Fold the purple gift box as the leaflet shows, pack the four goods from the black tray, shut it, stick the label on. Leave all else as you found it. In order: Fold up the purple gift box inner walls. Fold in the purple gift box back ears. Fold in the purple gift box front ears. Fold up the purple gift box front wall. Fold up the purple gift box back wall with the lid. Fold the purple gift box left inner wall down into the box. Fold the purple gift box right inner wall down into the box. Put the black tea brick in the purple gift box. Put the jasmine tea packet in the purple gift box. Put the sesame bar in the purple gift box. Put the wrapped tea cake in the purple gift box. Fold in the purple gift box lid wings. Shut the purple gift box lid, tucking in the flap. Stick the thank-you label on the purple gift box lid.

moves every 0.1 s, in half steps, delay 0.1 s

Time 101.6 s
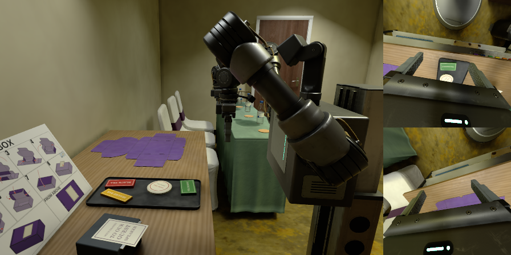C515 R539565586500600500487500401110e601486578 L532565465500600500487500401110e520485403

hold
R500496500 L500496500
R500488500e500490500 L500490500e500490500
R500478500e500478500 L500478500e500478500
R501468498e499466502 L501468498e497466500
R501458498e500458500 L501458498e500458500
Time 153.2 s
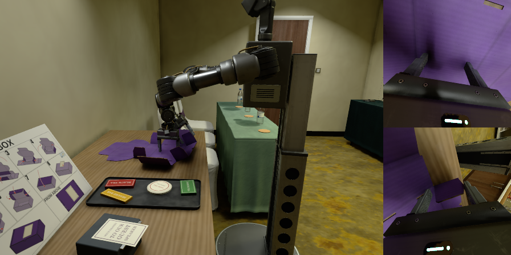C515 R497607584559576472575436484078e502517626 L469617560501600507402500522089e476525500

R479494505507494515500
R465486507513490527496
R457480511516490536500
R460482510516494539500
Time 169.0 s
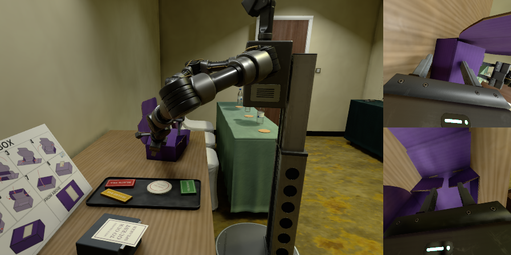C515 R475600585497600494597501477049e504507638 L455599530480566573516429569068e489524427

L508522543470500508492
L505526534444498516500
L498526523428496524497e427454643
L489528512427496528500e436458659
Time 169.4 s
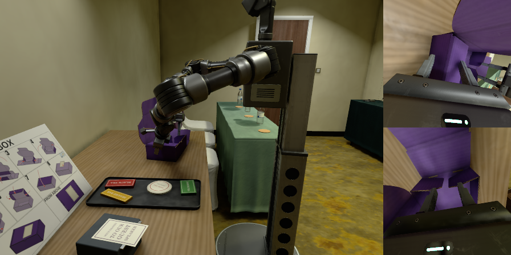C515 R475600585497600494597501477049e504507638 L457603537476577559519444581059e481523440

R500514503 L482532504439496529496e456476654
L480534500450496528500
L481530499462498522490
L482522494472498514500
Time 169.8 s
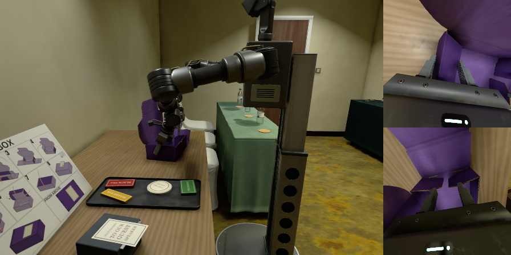C515 R475600585498600494597501477049e504507638 L456608539459588523523485596053e472518467

L485514494482500507490
L484510488492500501490
L486506485497500500490
L485504479500498500490
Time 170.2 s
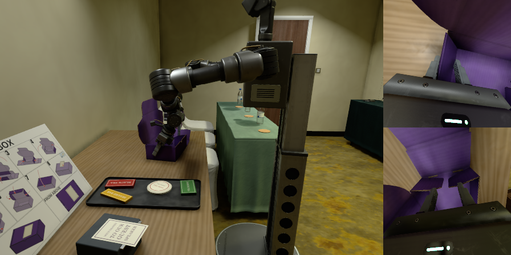C515 R475600585498600494597501477049e504507638 L454611538453588511524500597034e472518477

L490504480500498500490
L492504484499500502480
L492504487497500500500
R500514500 L495502494
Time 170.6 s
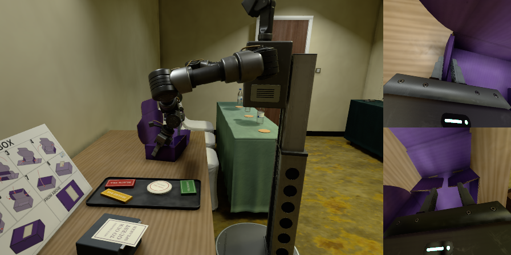C515 R475600585498600493597501477049e504507638 L452611535453588512523500597015e472518474

L495506494494498501500
L494510491490498503500
L494512491490498503503
hold
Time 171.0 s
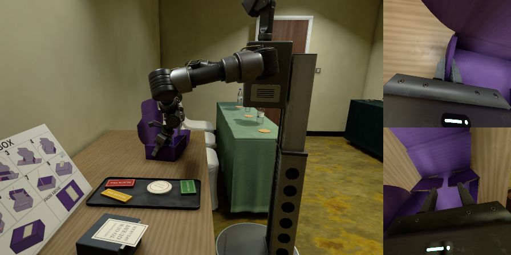C515 R475600585498600494597501477049e504507638 L452611535453588510524501597011e472518475

R497502500500500500500 L497502500501500498500
hold
hold
L498500499499500502500
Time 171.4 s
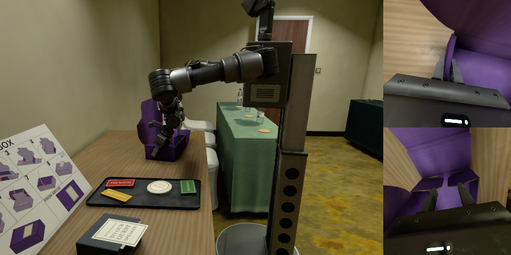C515 R474600585497600494597501477049e504507638 L452611535454588510524501597015e472518474

L500498500
R502506501 L498502499497500500497
R503512502500500497500 L498516493493498502509
R505518504 L498528489488498506500
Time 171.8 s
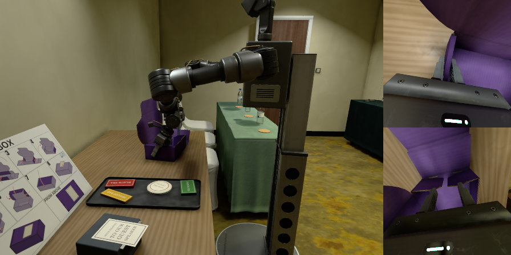C515 R474600585497600494597501477049e504507638 L452611534453588510524502597015e472518475

R506518505498500496500 L500534490489498505500
L499534492494498505510
L498532496500500507503
hold
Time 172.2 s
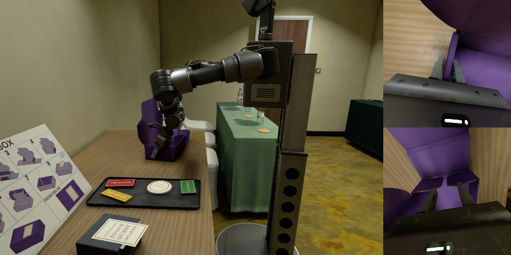C515 R475600586498600492597500477049e504507638 L452613533454589504523508597024e472519478

L497526498
hold
hold
R502500501 L494514498503500512519
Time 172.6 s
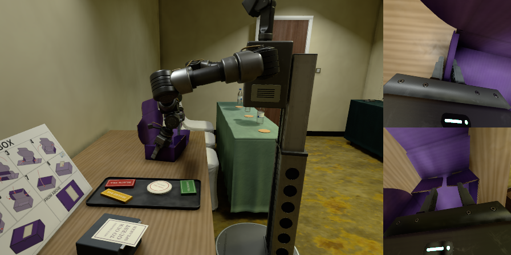C515 R475600586498600492597500477049e505507638 L452614533456589504523507597018e472519479

R502482501 L492502497506500512500
R500466500 L491492498507500510500
R500458503500494503460 L491486498507502510500
R509472529498464513460 L494488508508500509500
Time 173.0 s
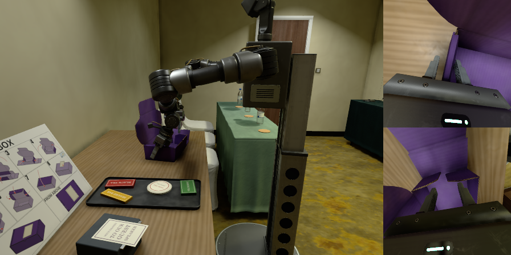C515 R475596586499600493597500477050e505505639 L452612533454589506523505597037e472519477

R518490560495430524460 L501494518509500504500
R526502579492410531500e560486614
R528504583492406534464e576496620 L503500512502500501497
R527504582492406534500e588504620 L501500506502500501509
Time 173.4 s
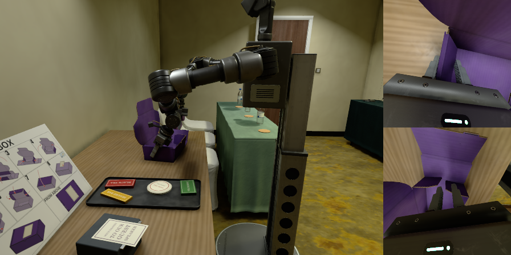C515 R479594597487598486596516523014e511501654 L451611536452587510523501597037e472519475

R524504579492408534500e599508615
R512504581490416535500 L500500497500500500490
R500504587490422535500
R489508593488432533500
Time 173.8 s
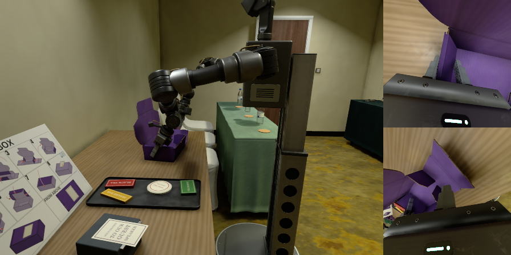C515 R482594613478593470561538570000e530502676 L451611536452587511523500597035e472519475

R481512590488442531500 L500502500500500500507
R480528567487458525500
R484548538487472518500
R488568509487484511500
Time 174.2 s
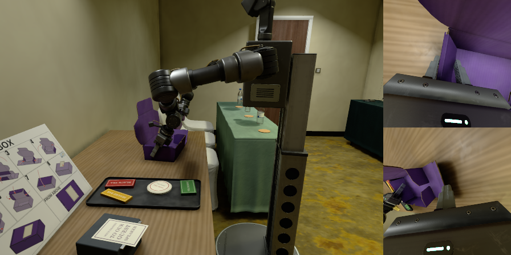C515 R479598628475585453525552581000e544506686 L452611536452587511523500597036e472519475

R493576492490494507500
R497554490
R499522494
R498502499499500502500
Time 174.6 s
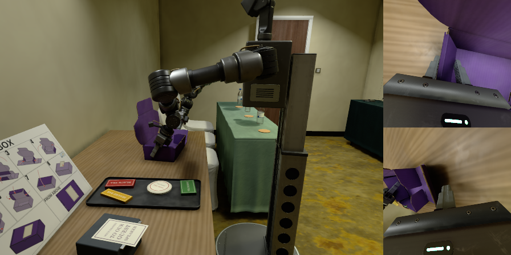C515 R478610628473581447519558579000e544515684 L452611536452587511523500597036e472519475

hold
R501500498
R498482503501500498500e496480502 L498500496498500499496
R491450508507500498500 L495500489498498499500
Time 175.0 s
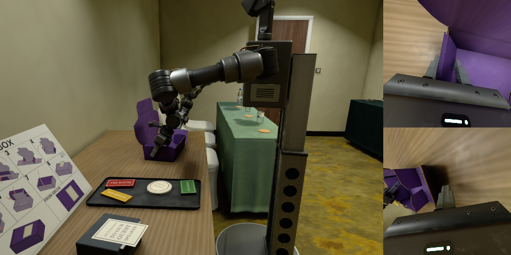C515 R478610628473580447518559579000e544516684 L452611536452587511523500597036e472519475

R486426505509502494522 L492498484500496500500
R490424493512508491500 L491496481
R500438470513522482500 L493496485500498500490
R507456443515538473500 L496498492499498502490
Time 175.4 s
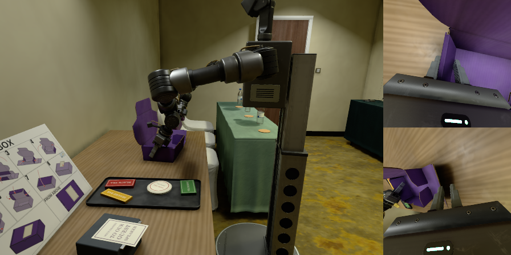C515 R476597628475585453524553582021e543507685 L450611533452587510521500598028e472519473

R511472424515552466540 L498500499499498502490
R511484414514564463540e416476436 L500502500
R504490411514576463540e406480419 Le500504503
R493498418513582465500e405488406 Le498496506
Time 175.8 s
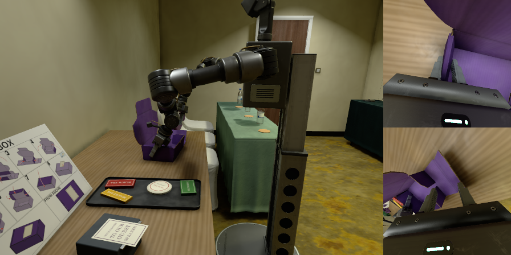C515 R478591613481593470563535569057e532501677 L450611533452587510520500598021e472518472

R484500421510590465500e410498396
R478506425509594467500e417502390
R474506427510596470500e423504382
R474504427510596470500
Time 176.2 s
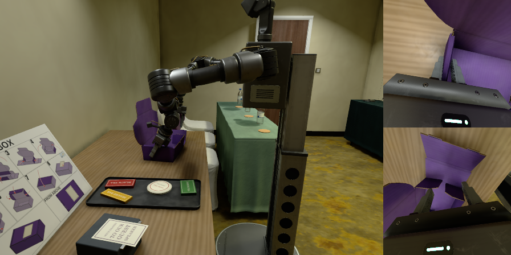C515 R475592598489598486597513521075e514500658 L450611533452587509520500598019e472518473

R482504440508576476500
R491502468505542486500 L501500498500500500496
L500498500500500500490
R500500503 L500498503
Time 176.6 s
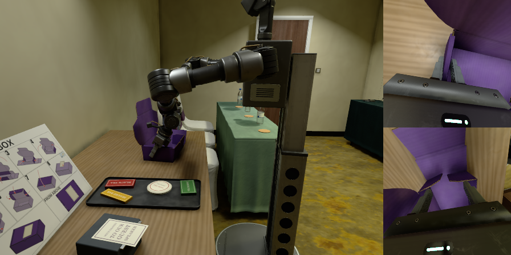C515 R471592589499600494598500479076e505502640 L450611532452587510520500598017e472518473

L500498503498500499505
L500500500
hold
hold
